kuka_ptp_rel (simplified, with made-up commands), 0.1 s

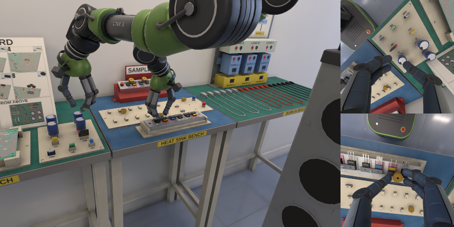R joints -53 24 45 -30 -95 -48, 392 112 58, -2 1 -100, -27 96 1, 23, tips 0 -21 145, 12 20 146, -12 20 147. L joints 17 -10 97 -22 -53 -144, 432 365 113, 0 -1 -100, 70 71 0, 24, tips 0 21 146, 12 -20 147, -12 -20 146. Torso joints 829. Base. Camera -219 439 392, 77 -46 -43, -48 -87 7

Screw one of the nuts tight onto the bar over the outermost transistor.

R: PTP_REL {A1 -0.38, A2 -2.74, A3 3.99, A4 -2.36, A5 5.67, A6 -9.06}
R: GRIP(23.1)
L: GRIP(23.7)
